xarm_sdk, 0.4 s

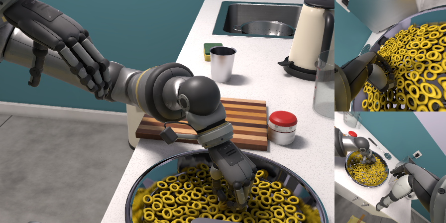R 526 -115 288, 0 0 -100, 100 0 0, 81, tips 13 -10 103, 18 89 104, 3 90 105, -11 90 102, -24 88 86. L 745 -8 13, 0 0 -100, -76 64 0, 0, tips 15 -28 91, 16 -46 92, 6 -36 58, -8 -35 51, -18 -33 46. Camera 747 -549 510, -18 85 -50, 98 20 -1
right.set_servo_cartesian([525.8, -115.3, 287.7, -179.9, 0.0, 90.0])
right.set_gripper_position(850)
right.move_thumb(12.5, -10.3, 103.3)
right.move_index(17.8, 89.0, 104.3)
right.move_middle(3.3, 89.6, 105.3)
right.move_ring(-10.6, 89.9, 102.2)
right.move_little(-23.7, 87.8, 85.8)
left.set_servo_cartesian([744.9, -8.3, 13.5, -179.9, 0.2, -130.2])
left.set_gripper_position(2)
left.move_thumb(14.9, -28.5, 90.8)
left.move_index(16.1, -46.1, 92.2)
left.move_middle(5.6, -36.5, 57.7)
left.move_ring(-8.1, -34.6, 51.4)
left.move_little(-17.8, -33.4, 46.3)

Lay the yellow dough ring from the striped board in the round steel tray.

left.set_gripper_position(88)
left.move_thumb(14.9, -24.5, 90.5)
left.move_index(14.0, -55.0, 91.6)
left.move_middle(5.6, -36.4, 62.7)
left.move_ring(-8.1, -33.6, 54.5)
left.move_little(-18.0, -33.3, 48.0)
